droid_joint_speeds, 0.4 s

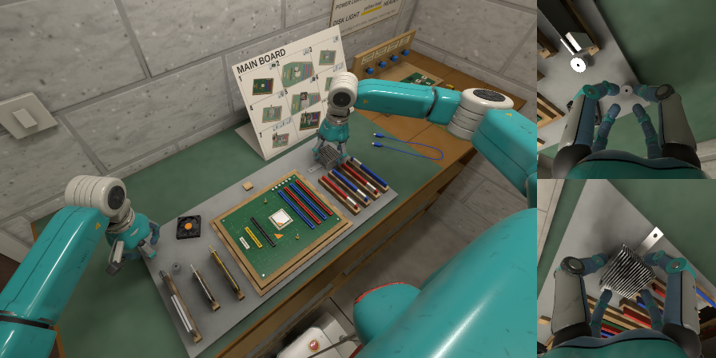R joints 60 53 -56 84 -103 90 45, 521 -311 920, 0 0 -100, -100 9 0, 68, tips 0 -41 123, 40 0 123, 0 40 123, -40 0 123. L joints 67 46 -59 77 -102 91 149, 542 255 931, -1 0 -100, -28 96 0, 30, tips 0 21 123, 22 0 123, 0 -22 123, -22 0 123. Torso joints 478. Base. Camera 158 162 1521, 51 -35 -79, -58 -81 -2

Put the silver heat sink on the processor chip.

[-0.03, -0.02, -0.02, -0.02, -0.03, -0.04, -0.02, 0.60, 0.000, 0.028, 0.000, -0.028, 0.000, 0.000, 0.000, -0.028, 0.000, 0.028, 0.000, 0.000, 0.00, 0.00, 0.00, 0.00, 0.00, 0.00, 0.00, 0.76, 0.000, 0.000, 0.000, 0.000, 0.000, 0.000, 0.000, 0.000, 0.000, 0.000, 0.000, 0.000, 0.000, 0.000, 0.000, 0.000]
